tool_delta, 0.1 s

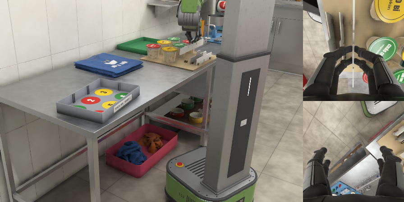R 625 401 2161, 0 100 0, -98 0 -22, 126, tips 18 -74 147, 18 74 147, -18 74 147, -18 -74 147. L 276 477 2046, 0 100 1, -83 -1 56, 0, tips 18 6 146, 18 -7 146, -18 -7 146, -18 6 146. Base. Camera 610, 1 40 91, 100 -2 0

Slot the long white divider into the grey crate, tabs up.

R500500500500500500500i500500500m500500500 L535526465500501500500t500469478i500542467m500541466r500459467 B500500500
